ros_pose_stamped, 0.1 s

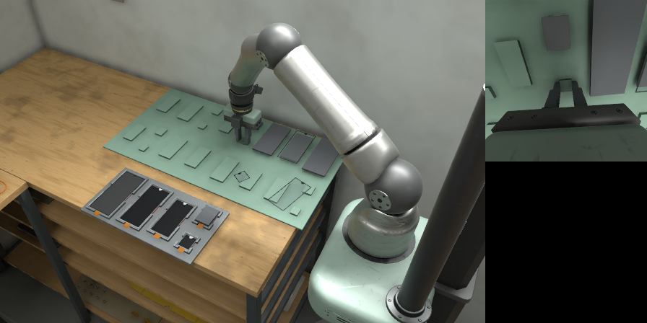R 545 -260 19, -2 1 -100, -100 2 2, 22. Base. Camera -19 728 990, 36 -63 -69, -87 -49 -1
pose: {position: {x: 0.5451, y: -0.2601, z: 0.0186}, orientation: {x: 0.700, y: -0.714, z: -0.010, w: 0.005}}
gripper: {position: 0.0223}
base: {forward: 0.0000, left: 0.0000, turn_left: 0.000}

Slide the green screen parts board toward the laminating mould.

pose: {position: {x: 0.5861, y: -0.2591, z: 0.0186}, orientation: {x: 0.696, y: -0.718, z: 0.001, w: 0.000}}
gripper: {position: 0.0133}
base: {forward: 0.0000, left: 0.0001, turn_left: 0.000}
